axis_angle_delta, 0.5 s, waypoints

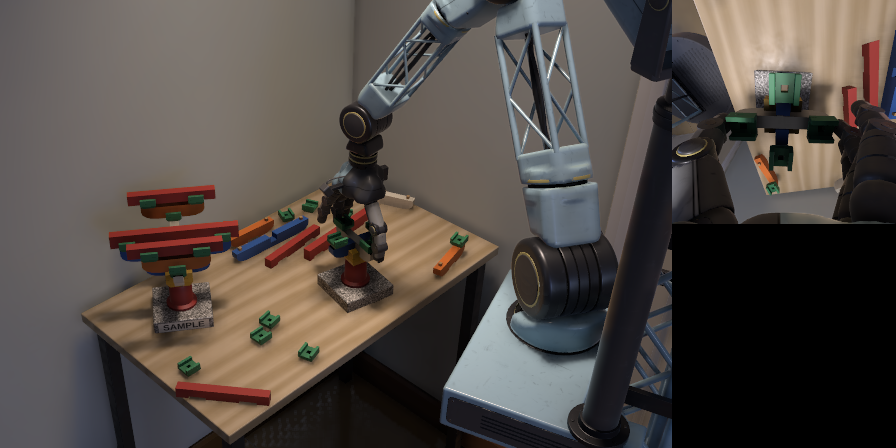R 540 -234 153, 3 3 -100, 86 -51 1, 135, tips 0 -81 176, 30 96 176, 0 77 178, -30 95 176. Camera -102 1186 1226, 36 -74 -56, -89 -45 1

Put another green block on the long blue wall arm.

position: 0.8 5.4 4.1; rotation: 0.43 0.34 0.84 0.3; gripper: 14.0; thumb: 0.0 -0.1 0.0; index: 0.0 2.2 -1.3; middle: 0.0 0.4 0.0; ring: 0.0 2.2 -1.2
